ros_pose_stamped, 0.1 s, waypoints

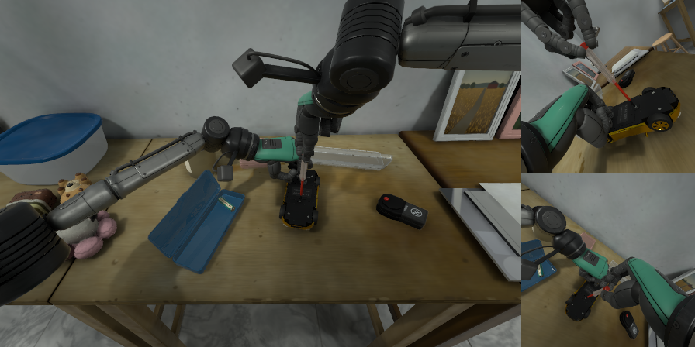R 551 -41 178, 2 1 -100, 100 4 2, 3, tips 15 38 124, 24 56 125, 6 57 125, -10 43 56, -22 42 51. L 614 -48 51, 7 -47 -88, -9 88 -47, 0, tips 21 -44 80, 17 -50 125, 6 -44 74, -10 -40 66, -22 -38 60. Base. Head 5 25. Camera 221 7 419, 74 7 -66, 8 -100 -2
right_pose: {position: {x: 0.5512, y: -0.0406, z: 0.1775}, orientation: {x: 0.691, y: 0.723, z: 0.011, w: 0.001}}
right_gripper: {position: 0.0027}
right_thumb: {thumb_x: 0.0146, thumb_y: 0.0385, thumb_z: 0.1243}
right_index: {index_x: 0.0237, index_y: 0.0555, index_z: 0.1252}
right_middle: {middle_x: 0.0062, middle_y: 0.0568, middle_z: 0.1246}
right_ring: {ring_x: -0.0103, ring_y: 0.0428, ring_z: 0.0562}
right_little: {little_x: -0.0219, little_y: 0.0419, little_z: 0.0513}
left_pose: {position: {x: 0.6136, y: -0.0480, z: 0.0512}, orientation: {x: -0.050, y: 0.968, z: -0.243, w: 0.023}}
left_gripper: {position: 0.0000}
left_thumb: {thumb_x: 0.0208, thumb_y: -0.0437, thumb_z: 0.0804}
left_index: {index_x: 0.0168, index_y: -0.0502, index_z: 0.1252}
left_middle: {middle_x: 0.0059, middle_y: -0.0437, middle_z: 0.0743}
left_ring: {ring_x: -0.0099, ring_y: -0.0400, ring_z: 0.0663}
left_little: {little_x: -0.0220, little_y: -0.0384, little_z: 0.0598}
base: {forward: 0.0000, left: 0.0000, turn_left: 0.000}
head: {pan: 0.081, tilt: 0.429}

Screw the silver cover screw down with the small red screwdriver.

right_pose: {position: {x: 0.5526, y: -0.0391, z: 0.1755}, orientation: {x: 0.884, y: 0.467, z: 0.012, w: 0.008}}
right_gripper: {position: 0.0000}
right_thumb: {thumb_x: 0.0165, thumb_y: 0.0494, thumb_z: 0.1214}
right_index: {index_x: 0.0218, index_y: 0.0487, index_z: 0.1225}
right_middle: {middle_x: 0.0061, middle_y: 0.0520, middle_z: 0.1226}
right_ring: {ring_x: -0.0106, ring_y: 0.0422, ring_z: 0.0557}
right_little: {little_x: -0.0212, little_y: 0.0410, little_z: 0.0520}
left_pose: {position: {x: 0.6137, y: -0.0481, z: 0.0490}, orientation: {x: -0.050, y: 0.971, z: -0.234, w: 0.023}}
left_thumb: {thumb_x: 0.0208, thumb_y: -0.0438, thumb_z: 0.0803}
left_index: {index_x: 0.0168, index_y: -0.0533, index_z: 0.1252}
left_middle: {middle_x: 0.0059, middle_y: -0.0437, middle_z: 0.0742}
left_ring: {ring_x: -0.0100, ring_y: -0.0398, ring_z: 0.0667}
left_little: {little_x: -0.0220, little_y: -0.0384, little_z: 0.0602}
base: {forward: 0.0000, left: -0.0001, turn_left: 0.000}
head: {pan: 0.078, tilt: 0.429}
